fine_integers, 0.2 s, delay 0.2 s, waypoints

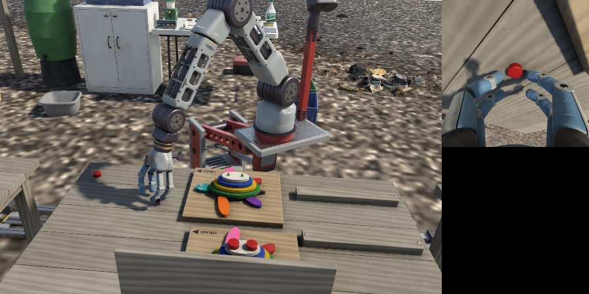R 478 -573 34, 9 -30 -95, 96 29 0, 38, tips 18 -27 146, 18 27 146, -18 26 146, -18 -27 146. Camera 1434 -826 752, -77 40 -49, 45 89 2
47762,-57340,3371,17078,23114,-2701,3796,1842,-2724,14635,1842,2672,14643,-1842,2636,14611,-1842,-2698,14631

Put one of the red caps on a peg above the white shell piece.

47750,-57481,2097,16987,23155,-2694,2909,1842,-2324,14635,1842,2172,14643,-1842,2235,14611,-1842,-2298,14631
